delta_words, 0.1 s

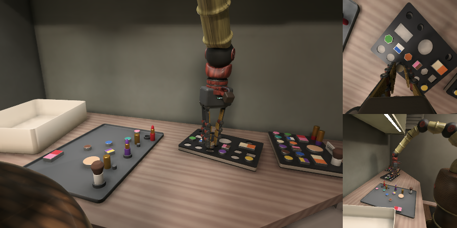R 143 290 623, 0 100 0, 96 0 27, 24. Base. Camera 350, 1 31 95, 100 -2 0

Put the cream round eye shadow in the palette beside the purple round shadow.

R down 3 tipaway 0 close 8 B500500500
